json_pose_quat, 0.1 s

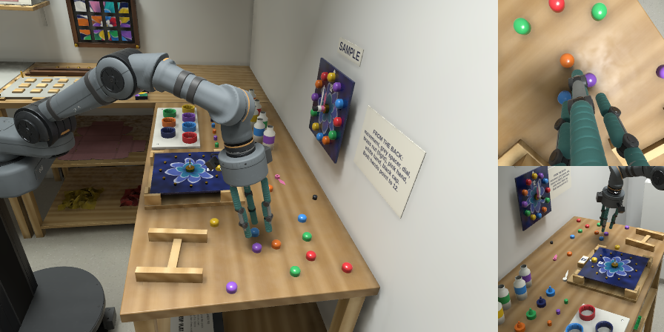R 706 -287 48, 22 -12 -97, 2 -99 12, 42. Camera 551 -884 591, 18 83 -52, 98 -17 6
{"arm": {"position": [0.706, -0.287, 0.048], "rotation": [0.060, 0.992, 0.019, 0.112], "gripper": 0.042}}

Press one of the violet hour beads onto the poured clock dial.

{"arm": {"position": [0.711, -0.308, 0.040], "rotation": [0.059, 0.991, 0.037, 0.117]}}
